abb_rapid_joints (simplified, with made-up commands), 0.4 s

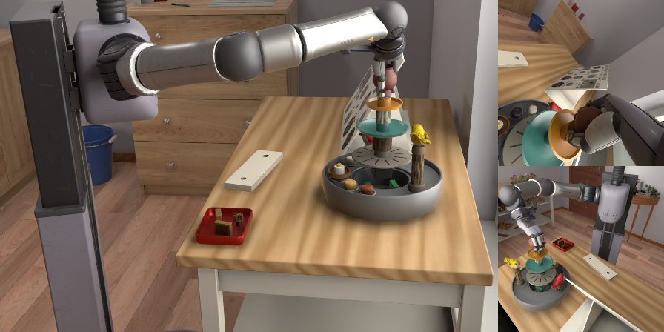R joints 106 46 79 61 -47 -73 -59, 596 -197 250, 3 5 -100, 36 93 6, 21, tips 13 23 104, 18 55 105, 3 58 105, -10 53 102. Torso joints 759. Base. Camera 111 -1516 672, 13 91 -39, 99 -16 -5
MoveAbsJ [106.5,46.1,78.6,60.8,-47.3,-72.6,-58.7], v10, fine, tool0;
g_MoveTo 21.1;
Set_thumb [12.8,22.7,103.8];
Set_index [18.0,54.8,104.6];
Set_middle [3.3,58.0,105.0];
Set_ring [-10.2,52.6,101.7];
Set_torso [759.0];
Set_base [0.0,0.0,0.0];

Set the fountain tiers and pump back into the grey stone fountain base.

MoveAbsJ [105.0,46.8,78.0,61.7,-47.2,-70.8,-59.8], v50, fine, tool0;
g_MoveTo 6.2;
Set_thumb [13.2,40.3,98.7];
Set_index [17.4,46.5,102.4];
Set_middle [4.1,48.0,101.0];
Set_ring [-10.2,52.5,101.7];
Set_base [-0.2,0.0,0.0];
